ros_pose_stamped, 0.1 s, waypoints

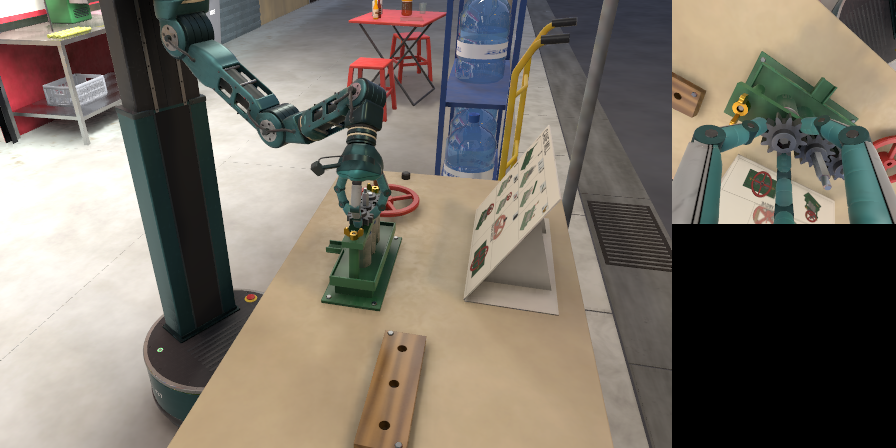R 648 12 174, 0 0 -100, -53 85 0, 43, tips 0 -30 151, 26 15 151, -25 15 152. Base. Camera 1319 -732 719, -62 61 -49, 72 70 -2
pose: {position: {x: 0.6476, y: 0.0117, z: 0.1735}, orientation: {x: -0.278, y: 0.961, z: -0.002, w: 0.001}}
gripper: {position: 0.0429}
thumb: {thumb_x: 0.0000, thumb_y: -0.0302, thumb_z: 0.1514}
index: {index_x: 0.0257, index_y: 0.0149, index_z: 0.1515}
middle: {middle_x: -0.0254, middle_y: 0.0147, middle_z: 0.1519}
base: {forward: 0.0000, left: 0.0000, turn_left: 0.000}

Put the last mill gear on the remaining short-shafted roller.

pose: {position: {x: 0.6477, y: 0.0118, z: 0.1660}, orientation: {x: -0.278, y: 0.960, z: -0.002, w: 0.002}}
gripper: {position: 0.0282}
thumb: {thumb_x: -0.0010, thumb_y: -0.0221, thumb_z: 0.1484}
index: {index_x: 0.0088, index_y: 0.0129, index_z: 0.1456}
middle: {middle_x: -0.0084, middle_y: 0.0107, middle_z: 0.1458}
